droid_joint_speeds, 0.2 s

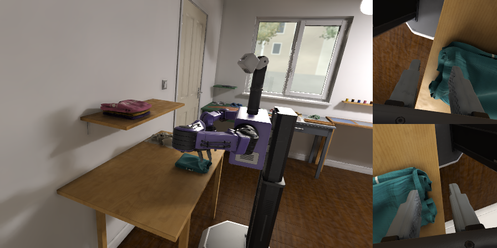R joints 69 55 104 140 65 105 143, 258 -97 101, -29 21 -93, -95 0 30, 40. L joints 100 43 76 135 -49 -81 20, 264 52 101, -29 -21 -93, 95 0 -30, 40. Torso joints 667. Base. Camera 90 1126 638, 27 -92 -29, -95 -30 7

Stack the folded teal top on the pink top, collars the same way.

[0.25, -0.06, -0.01, -0.32, -0.18, 0.06, -0.30, 0.58, 0.06, -0.02, 0.09, -0.32, -0.10, -0.17, -0.19, 0.57, 0.002, 0.000, 0.000, 0.00]
